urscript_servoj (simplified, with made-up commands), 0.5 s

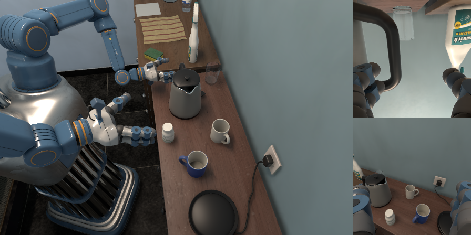R joints -9 22 -6 139 -46 -50 92, 472 -14 412, 68 69 -23, 71 -70 0, 115, tips 0 -72 116, 15 70 117, -15 70 117. L joints 82 78 29 114 135 87 46, 417 466 128, 86 52 0, -52 86 0, 85, tips 0 54 116, 15 -53 118, -15 -53 118. Torso joints 319. Camera 660 -314 899, -14 55 -82, 97 25 0
right: servoj([-0.1577, 0.3838, -0.1110, 2.4202, -0.8080, -0.8714, 1.6078])
right: rq_move(0)
right: set_thumb([0.000, -0.072, 0.116])
right: set_index([0.015, 0.070, 0.117])
right: set_middle([-0.015, 0.070, 0.117])
left: servoj([1.4329, 1.3549, 0.5059, 1.9841, 2.3601, 1.5100, 0.8056])
left: rq_move(67)
left: set_thumb([0.000, 0.054, 0.116])
left: set_index([0.015, -0.053, 0.118])
left: set_middle([-0.015, -0.053, 0.118])
set_torso([0.319])

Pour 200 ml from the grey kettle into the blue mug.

left: servoj([1.4015, 1.3590, 0.5313, 1.9338, 2.3942, 1.4718, 0.8110])
left: set_index([0.015, -0.053, 0.117])
left: set_middle([-0.015, -0.053, 0.117])
